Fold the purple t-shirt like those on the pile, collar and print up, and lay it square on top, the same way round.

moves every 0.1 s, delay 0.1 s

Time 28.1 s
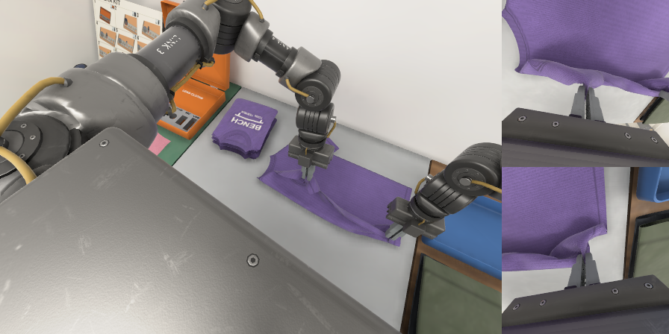C559 R601662290489597480587500451004e631562258 L544650331509597477583480449005e487554364

R499505496493500506500 L499507498494503503500
R498505496493499506500 L498508498494503503500
R498505496493499506500 L498509498494503503500
R498505496493499506500 L498509497494504503500
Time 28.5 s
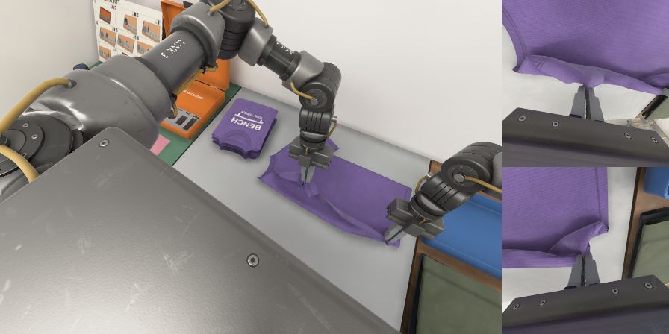C559 R600664289481594472587503452004e628564261 L544653330504595469582479447005e489557363

R499505496493500506500 L499508498494504503500
R498505496493500506500 L499508498494504504500
R498505496493500507500 L499509498494503504500
R498504496493499507500 L498509497494503503500
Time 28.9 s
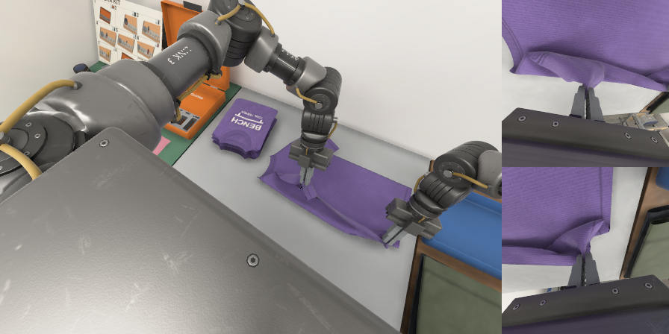C559 R599666287473589462587506452004e624568265 L543657329498592461580478444005e493560361

R499504496494499506500 L498508498494503503500
R498504496494499505500 L499507498494503503500
R499504496494500505500 L499507498494503503500
R499503498496500504500 L499505498496503502500
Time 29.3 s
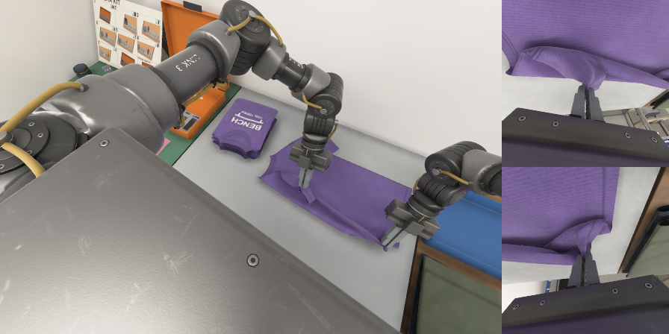C559 R599668285467583455587509452004e618571269 L543660329492588453579477443005e497563359

R499502498497500503500 L499503499497502501500
hold
L500501499
R500500500
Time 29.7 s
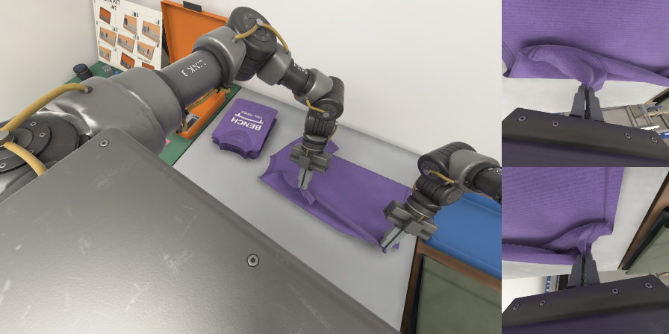C559 R598669285464579451587510451004e615573271 L543661328490586450578476442005e498564358

L500500500
hold
hold
R499499499502500499500 L499498499502497501500
R499498498504500497500 L499495497504495501500
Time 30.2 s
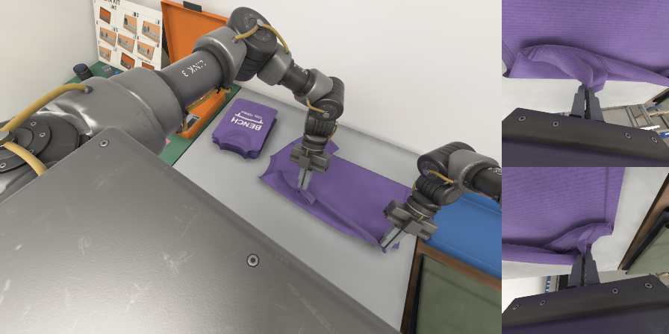C559 R598669285464580452587510452004e616573270 L542661328490586451579477443005e498564358

R499497497507501495500 L497493494506492501500
R498497495509501494500 L495493490507490501500
R496497494510501493500 L491495485508490501500
R494498492510501493500 L490497481507490501500
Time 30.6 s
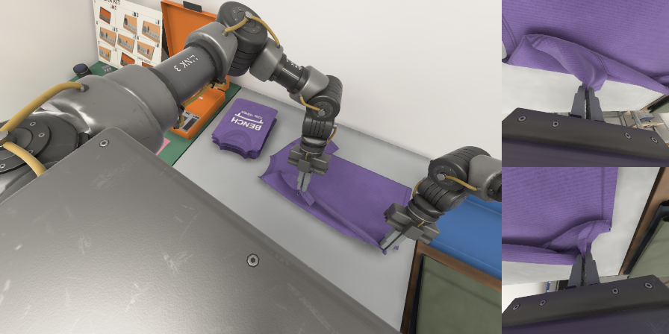C559 R597668283471588462587508452004e626569262 L540659325494591458586483451005e492563361

R494500491509500494500 L489499479506491501500
R494501491508500495500 L489502480506492501500
R494502491507501496500 L489503479506493501500
R494503491506501496500 L488504479505493501500
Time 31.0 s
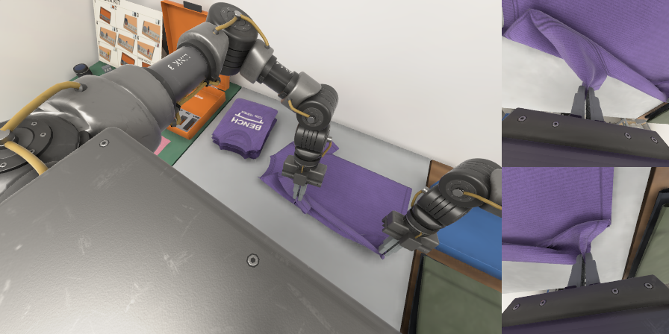C559 R595668280478594473587507452004e633568254 L536659316498594466591488460005e489564362

R495503491506500496500 L488505479505493501500
R494503491506500496500 L488506480504493501500e503506497
R494503491506500496500 L488507479504494501500
R494504491505501496500 L489507480504494501500
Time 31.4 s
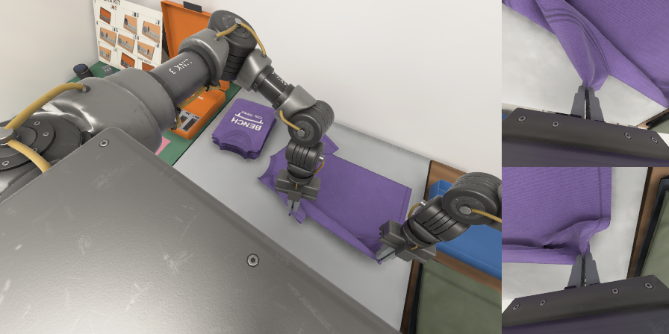C559 R593670276483597481588506452004e636570249 L532662308499596472595491469005e490568362

R494505491505500496500 L489508479505494501500
R495504491506500496500 L489508480505494501500
R495504491506500495500 L489509480505494501500
R495505491506501495500 L489509480504494501500
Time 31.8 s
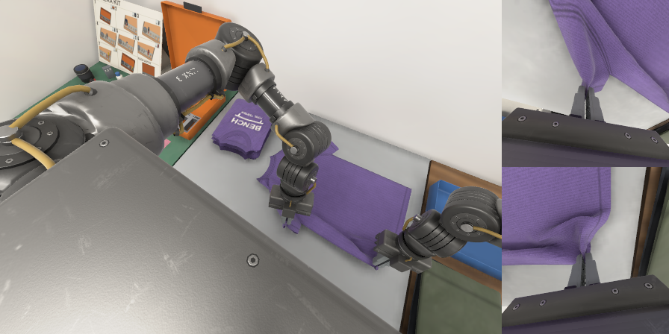C559 R591672273489599488588504452004e637572246 L527666300500598478597494476005e493572359

R494506491506500496500 L489510480505494501500
R494506491506500496500 L489511481505493501500
R495506492506500495500 L490511481505493501500
R495506492507501495500 L490512482506492501500
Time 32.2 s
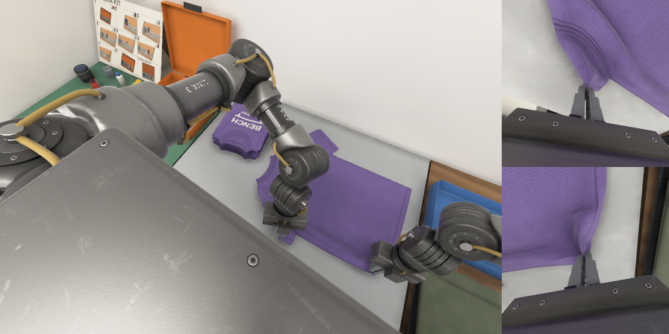C559 R588674269495600497588503452004e637575244 L523670292501599485599497485005e499578354

R494506492508501495500 L491514483507492501500
R495506492509501494500 L491515484507491501500
R497506494508500493500 L493514487507491501500
R498506496508500494500 L495512491506492501500e519510480
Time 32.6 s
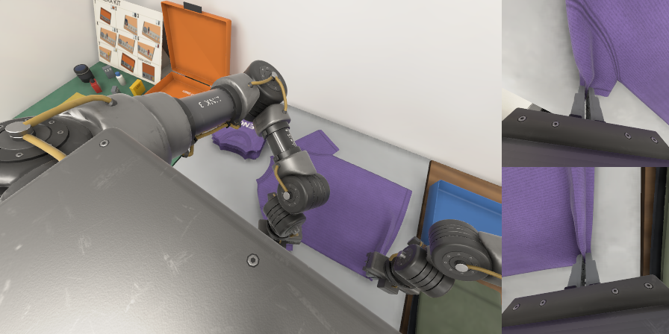C559 R587677266503600508587501451004e636579243 L520676286501600494600499497005e507585346

R498505499506500495500 L497509495505493501500
R499503499505500497500 L498506498504495501500
L499503499
R500501500 L500501500501499500500
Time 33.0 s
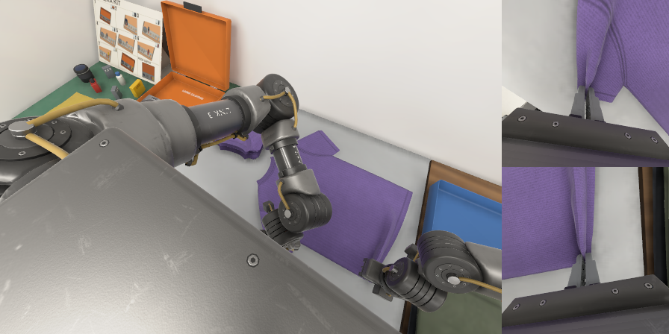C559 R586677266508598515587500451004e636582242 L519678284500600500600500504005e511587341

hold
hold
hold
R505502497500500500540 L494501500500500500540
R509502495500500500540 L489502500500500500540
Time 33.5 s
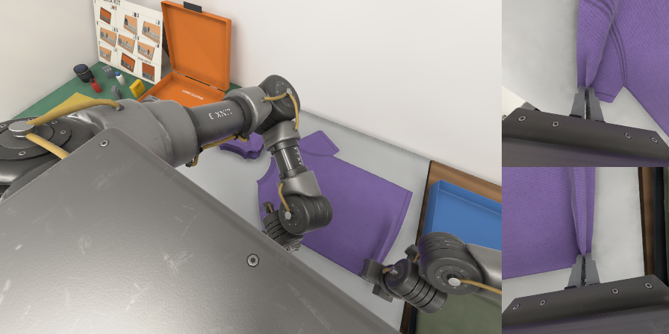C559 R586678266508598515587500451004e636582242 L519678284500600500600500505005e511587341

R512502493500501500540e507496487 L486502499500500500540
R511501494500501500536 L487502499500500500540
R508501495 L491501500500501500527
hold
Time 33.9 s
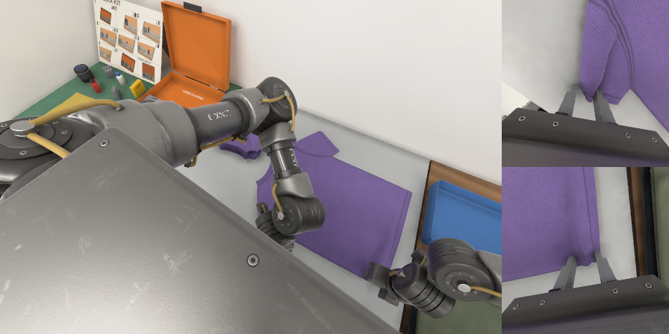C559 R591678263508598515587500451045e639581237 L514678284500600500600499505045e510588341

hold
L500501500
hold
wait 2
R501491500500501500500 L500492500500501501500
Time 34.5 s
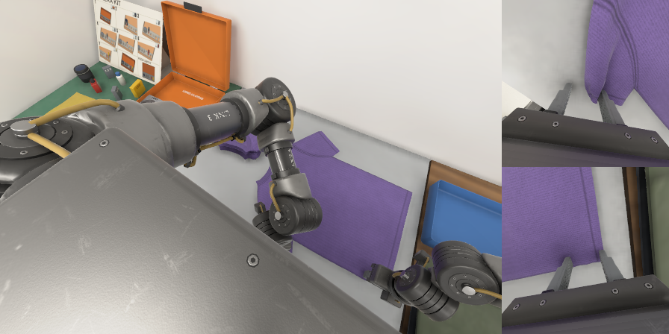C559 R591678263508598515587500451050e639581237 L513678284501600500600499505050e510588341

R501483500499503500500 L499483500500503501500
R501481501499508501500 L499482500500509500500
R501487500499513502500 L499487500500515500500e511481500
R501493499500516502500 L499493500500518500500e513480498
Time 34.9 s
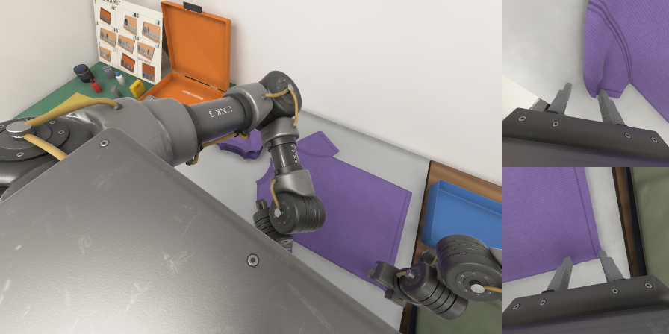C559 R591672263509599514581501442051e639576239 L513673284500600500600500493050e513583341

R501496499500517502500 L499496500500519500500e510485498
R501499499499517502500 L499498500500519500500
R501499500499516502500 L499499500500519500500
R501499500499516502500 L499500500500519500500
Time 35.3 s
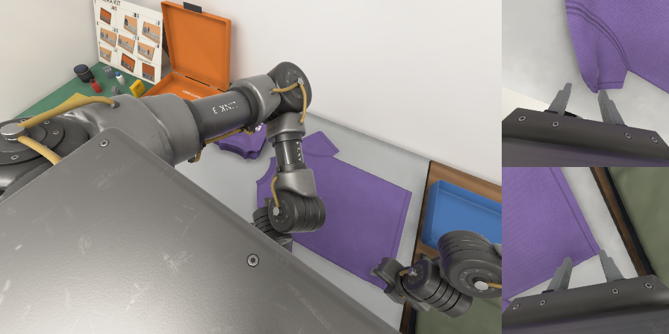C559 R592671263509599511566503425051e639575240 L513671284500600500594500467050e516579340

R501499500499517501500 L499500500500518500500
R501500500500517502500 L499499500500518501500
R501500499500517502500 L499499500500518500500
R502500499499516502500 L499499500500519500500
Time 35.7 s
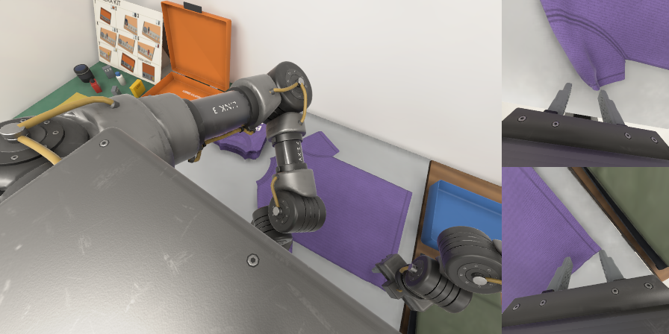C559 R592671262508599508546504411051e639575240 L512671284500600500583500444050e516579340

R501499499499516502500 L499500500500519500500
R501499500499516502500e501496501 L499500500500518500500
R501499499500517502500 L499500500500518500500
R501500499500517502500 L498499499500519500500
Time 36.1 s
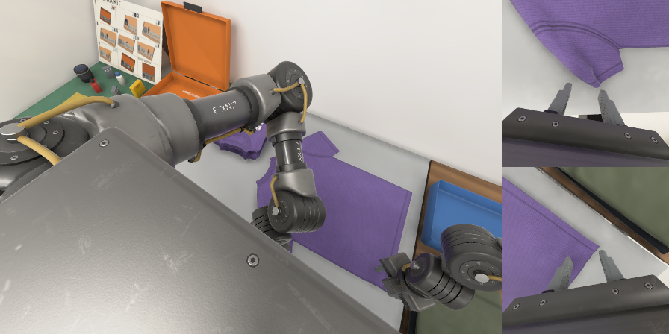C559 R593671262507600506525504403051e640574240 L512671284500600500566500425050e516579340

R501500499499517502500 L499499500500519500500
R502500499499517502500 L499499500500518500500
R502499500499516502500 L499499500500518500500
R501499499499516502500 L499500500500518500500
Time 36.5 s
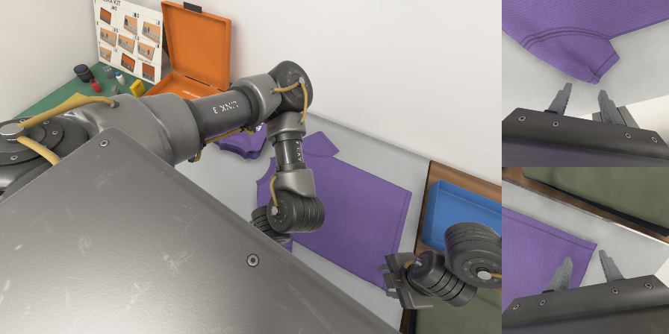C559 R594671262505600503501503400051e640574238 L512671284500600500544500410050e516578340

R501499499500517502500 L499500500500519500500
R501500499500517502500 L499500500500519500500
R501500499500516502500 L499499499500519500500
R501499500499516502500 L499499499500518500500
